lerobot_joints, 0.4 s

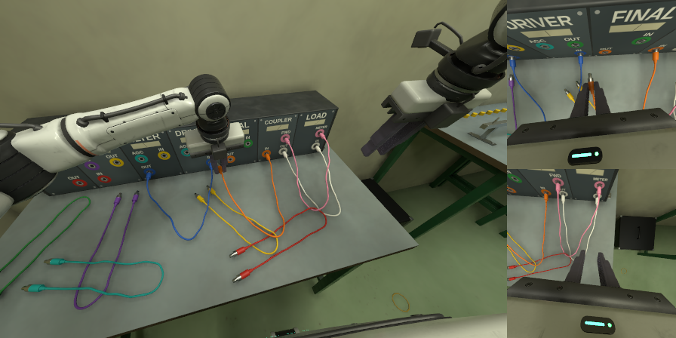R joints 107 74 -80 118 -86 98 -136, 428 -343 216, 29 0 -96, 0 -100 0, 30. L joints 87 16 -82 89 70 -95 83, 534 42 98, 29 6 -95, 20 -98 0, 13. Torso joints 358. Base. Head -8 45. Camera 150 -11 470, 70 -9 -71, -13 -99 0
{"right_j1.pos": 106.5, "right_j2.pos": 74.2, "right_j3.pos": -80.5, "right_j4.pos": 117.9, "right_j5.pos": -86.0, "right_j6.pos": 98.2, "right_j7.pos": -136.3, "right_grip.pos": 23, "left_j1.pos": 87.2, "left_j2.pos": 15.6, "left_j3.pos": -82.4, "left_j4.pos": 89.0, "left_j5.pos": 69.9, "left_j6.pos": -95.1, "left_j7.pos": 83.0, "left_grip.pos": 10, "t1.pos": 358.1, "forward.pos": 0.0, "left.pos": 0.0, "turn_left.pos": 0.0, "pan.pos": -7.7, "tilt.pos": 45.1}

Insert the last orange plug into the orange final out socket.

{"right_j1.pos": 106.6, "right_j2.pos": 74.3, "right_j3.pos": -80.4, "right_j4.pos": 117.8, "right_j5.pos": -85.9, "right_j6.pos": 98.3, "right_j7.pos": -136.4, "right_grip.pos": 23, "left_j1.pos": 84.5, "left_j2.pos": 8.0, "left_j3.pos": -85.1, "left_j4.pos": 74.8, "left_j5.pos": 67.3, "left_j6.pos": -87.5, "left_j7.pos": 72.3, "left_grip.pos": 0, "t1.pos": 357.0, "forward.pos": -0.1, "left.pos": 0.0, "turn_left.pos": 0.0, "pan.pos": -7.7, "tilt.pos": 45.1}
